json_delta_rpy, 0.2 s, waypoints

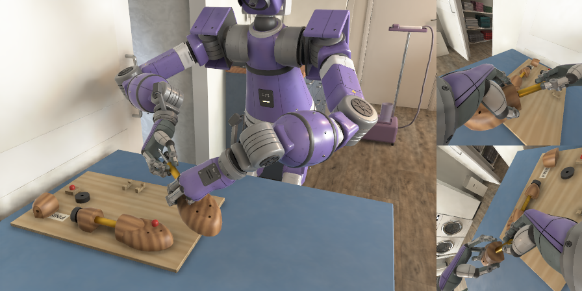R 556 -48 166, 43 84 -33, 59 -54 -60, 8, tips 15 33 125, 23 53 125, 6 59 126, -10 40 64. L 594 28 138, -39 -54 -75, -85 51 8, 56, tips 14 -11 124, 25 -80 125, 5 -83 125, -10 -43 55. Base. Camera 1166 415 559, -80 -43 -41, -47 88 -1

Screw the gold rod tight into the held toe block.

{"right": {"position": {"x": -0.2, "y": 0.0, "z": 0.0}, "rotation": {"roll": 1.1, "pitch": 1.4, "yaw": -0.5}, "grip": 0.00, "thumb": {"thumb_x": 1.0, "thumb_y": 14.0, "thumb_z": -5.0}, "index": {"index_x": -1.0, "index_y": -5.0, "index_z": -2.0}, "middle": {"middle_x": -1.0, "middle_y": -10.0, "middle_z": -4.0}, "ring": {"ring_x": 0.0, "ring_y": 0.0, "ring_z": -3.0}}, "left": {"position": {"x": -0.1, "y": 0.1, "z": 1.3}, "rotation": {"roll": -0.1, "pitch": 0.0, "yaw": 0.0}, "grip": 0.43, "thumb": {"thumb_x": 7.2, "thumb_y": -56.1, "thumb_z": -22.0}, "index": {"index_x": -4.4, "index_y": 30.7, "index_z": -8.0}, "middle": {"middle_x": 0.7, "middle_y": 29.7, "middle_z": -9.2}, "ring": {"ring_x": 0.0, "ring_y": -0.1, "ring_z": 0.0}}}
